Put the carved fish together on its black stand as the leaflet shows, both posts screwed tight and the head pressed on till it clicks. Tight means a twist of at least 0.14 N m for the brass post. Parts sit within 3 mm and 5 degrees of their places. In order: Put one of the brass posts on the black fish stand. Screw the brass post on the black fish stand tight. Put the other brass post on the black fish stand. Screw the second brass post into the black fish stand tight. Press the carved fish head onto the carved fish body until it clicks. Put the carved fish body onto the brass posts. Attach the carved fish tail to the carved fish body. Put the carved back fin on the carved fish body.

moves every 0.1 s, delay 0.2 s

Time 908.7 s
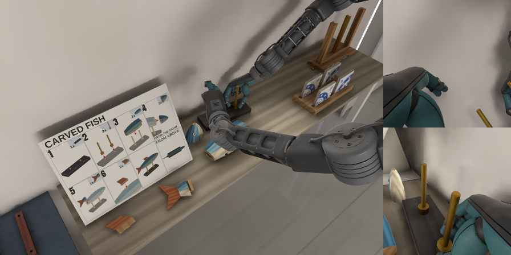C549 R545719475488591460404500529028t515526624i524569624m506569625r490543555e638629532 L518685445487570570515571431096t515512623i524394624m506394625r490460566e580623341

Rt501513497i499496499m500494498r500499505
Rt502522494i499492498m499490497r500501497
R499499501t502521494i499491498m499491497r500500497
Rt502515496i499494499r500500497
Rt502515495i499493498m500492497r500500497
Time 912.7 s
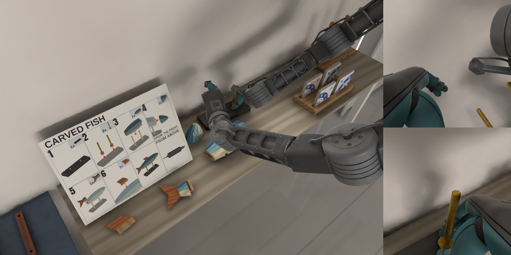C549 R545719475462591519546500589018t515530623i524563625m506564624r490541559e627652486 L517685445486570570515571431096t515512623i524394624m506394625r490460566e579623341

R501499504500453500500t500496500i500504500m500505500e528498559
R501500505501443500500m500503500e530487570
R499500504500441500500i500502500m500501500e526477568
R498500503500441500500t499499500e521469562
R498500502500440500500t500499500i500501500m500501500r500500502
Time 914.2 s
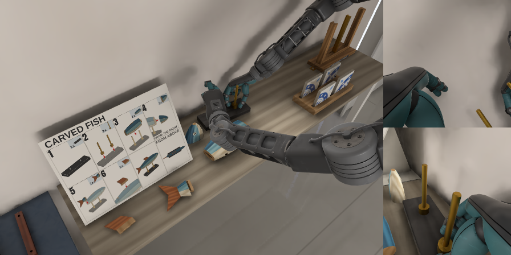C549 R544719476488591460404500528028t515525624i524568625m507569625r490540566e639629532 L518685445487570570515571431096t515512623i524394624m506394625r490460566e580623341

Rt499498500i500496500m500496500
Rt500504499i500499499m500499499
Rt501512497i499496498m499497498r500500498
Rt501520494i499493497m499494497r500500497
Rt502521493i499492497m499492497r500500497
Rt502520494i499491498m500492497r500500497
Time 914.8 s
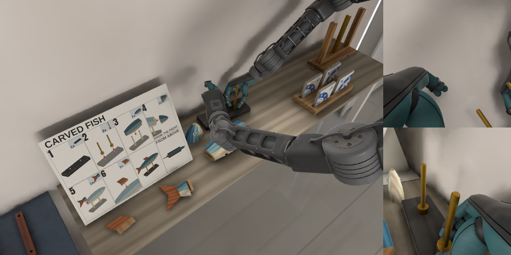C549 R544719476488591460404500528019t515529624i523562624m506563624r490540565e639629532 L518685445487570570515571431096t515512623i524394624m506394625r490460566e580623341

Rt502519494m500492497r500500497
R500499501500502500500r500500497
R500500500500508500500i498491497r500501497
R502501498500527499500r500501497e510521489
R504501497499546499500
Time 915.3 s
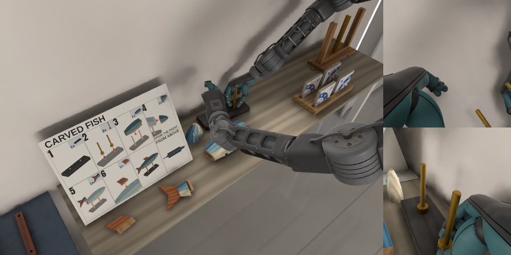C549 R544719476486591461406500533016t515531624i524561625m506563624r490540559e640631532 L518685445487570570515571431096t515512623i524394624m506394625r490460566e580623341

R504501496499556500500e503539462
R504501495500559501500r500501499e492538449
R504501494501559500500e482534439
R503501494500559500500e476527432
R502501494500559500500t504518494r500501499e470516428
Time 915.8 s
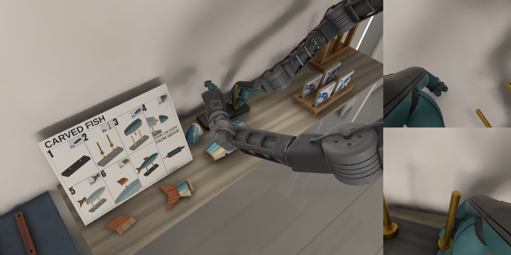C549 R544719476459590489475500597016t514531623i524561625m506563624r490542557e638649511 L518685445487570570515571431096t515512623i524394624m506394625r490460566e579623341

R502500494500555499500t503514496i499493498m500493498e467505431
R502500494500533499500t501505499i500498499m500498499e478499458
R502500497501506499500t499499500i500501500m500501500r500499501
R501500504501476500500t499497500i500503500m500503500
R500501505500453500500t500496500i500505500m500505500 L501500501
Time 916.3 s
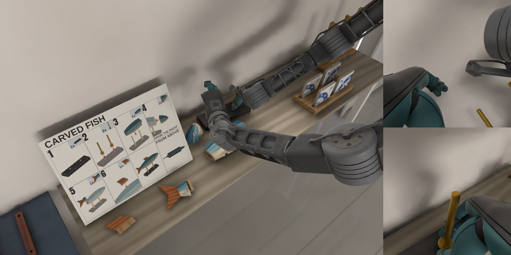C549 R545719475462591518544500590019t515529624i524562625m506564624r490543556e627653486 L517685445486570570515571431096t515512623i524394624m506394625r490460566e579623341

R501501505500443500500e530488570
R500500504500441500500m500501500e525477570
R498499504500441500500t499499499e520469563
R497499502500440500500t500505500i500497500m500497501r500498509e513463554
R497499502499440500500t500504500
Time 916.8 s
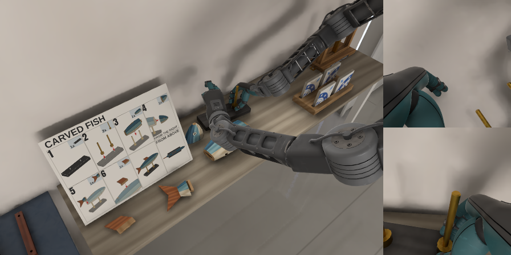C549 R545719475464591479450500586027t515525624i524567625m506568624r490542557e641645518 L518685445486570570515571431096t515512623i524394624m506394625r490460566e579623341

R497499502499445500500t501500501i500497501m500497501
R498498502499467501500t501500500i499501500m500501500
R499498501499494501500t501507499i499498500m500499500r500501500e497493504
R502500498499524500500t501517496i499493498m500494498r500500498
R502500497499547500500t502523493i499489497m500490497r500500497e511535475
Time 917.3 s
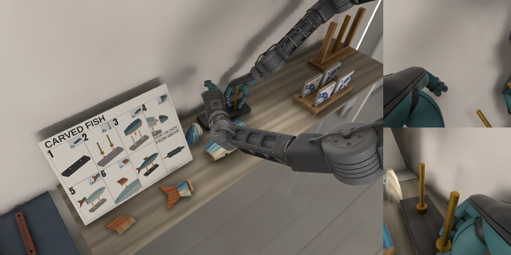C549 R545719475486591461406500533022t515527624i523565625m506565625r490540566e640631532 L518685445486570570515571431096t515512623i524394624m506394625r490460566e580623341

R503501496500557500500r500500497
R502500497500559500500t504520493i498488496m500490496r500500497e491538449
R501500496500559500500r500500497
R501500496500559500500r500500497e475525432
R500500496500559500500t505520493m499490496r500501497e468515429
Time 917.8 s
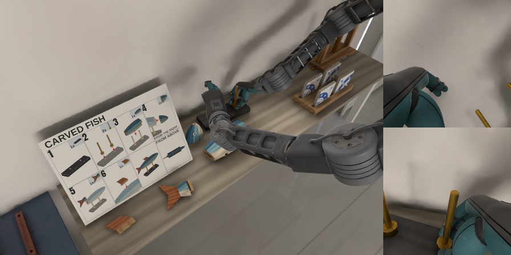C549 R545719475459591489475501597016t513532624i524563625m507563625r490540561e639650510 L518685445487570570515571431096t515512623i524394624m506394625r490460566e579623341

R500500496501555500500t504515495i498491497m499492497r500500498e465504432
R501500496501533499500t501505499i499497499m500498499r500500501
R501500499501506499500t500499500i500501500m500501500
R501500504500476500500t500497500i500503500m501504500
R500500505500453500500t500496500i500505500m500506500e529498558
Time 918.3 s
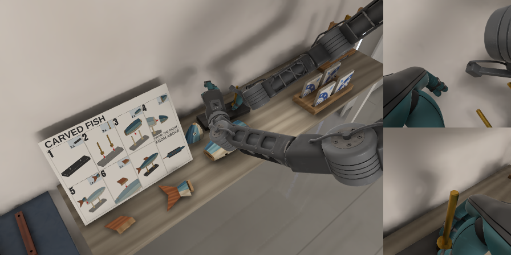C549 R545719474462591518543500590018t513530624i524564625m506563625r490540559e628653486 L517685445486570570515571431096t515512623i524394624m506394625r490460566e579623341

R500500506500443500500t501494500i500506500m500507500r500500503e530488570
R499500504500441500500t501495500i500504500r500500505e526478569
R498500503500441500500t502496500e521470563
R498499502500441500500t501499500r500500503
R497499502499441500500e502459545
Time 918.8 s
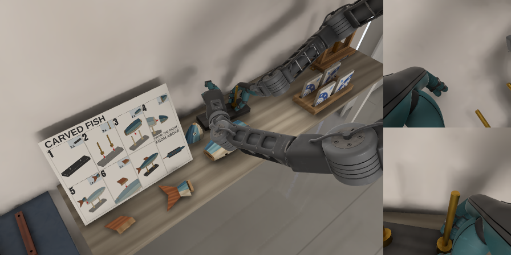C549 R545719475464591479449500586033t515523624i524570625m507571625r490540564e641645518 L518685445487570570515571431096t515512623i524394624m506394625r490460566e579623341

R497499501499444500500
R497498502499465501500m500500501
R498498501
R500500499499498500500
hold
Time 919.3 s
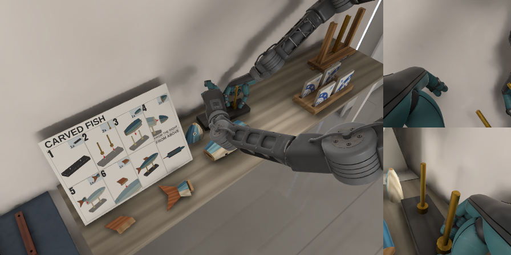C549 R544719475487591460404500529033t515523624i524570625m507571625r490540566e640630532 L518685445486570570515571431096t515512623i524394624m506394625r490460566e580623341

hold
hold
hold
R499500501t500504500i500496500m500496500
R497500501m500495500
